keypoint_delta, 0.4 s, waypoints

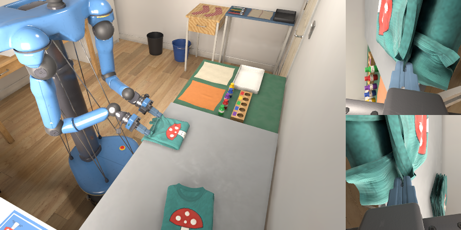R -135 921 843, 82 46 -34, 43 -89 -17, 3. L -76 922 986, 82 46 -33, -43 89 17, 3. Base. Camera 958, 0 68 73, 100 -1 0

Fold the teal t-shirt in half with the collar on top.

R482520506515470496508476499 L482520506516470493508476496 B500500500
